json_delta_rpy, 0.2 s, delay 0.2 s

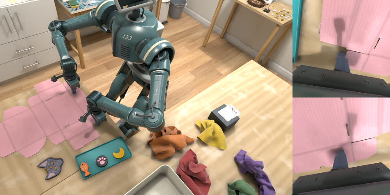R 386 -91 15, 1 0 -100, 0 -100 0, 0. L 384 181 12, 0 0 -100, 2 -100 0, 0. Base. Camera 639 759 985, -46 -45 -76, -78 62 10

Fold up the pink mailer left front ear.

{"left": {"position": {"x": 0.0, "y": -1.4, "z": 12.6}, "rotation": {"roll": -6.1, "pitch": 0.1, "yaw": 0.1}}}
